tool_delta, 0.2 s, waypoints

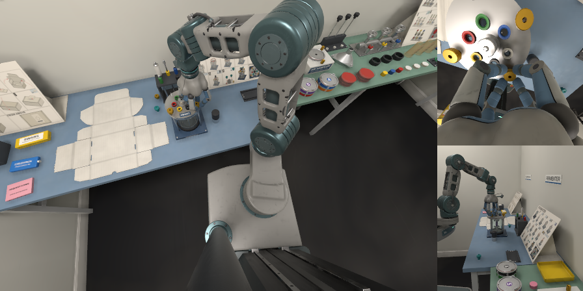R -95 560 443, 0 100 0, 99 0 -12, 23, tips 0 -21 158, 20 0 158, 0 21 158, -22 0 158. Base. Camera 758, 0 92 40, 100 0 0

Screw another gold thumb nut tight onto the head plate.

R500501500500500403511t500495499i507500499m500505499r495500499 B500500500
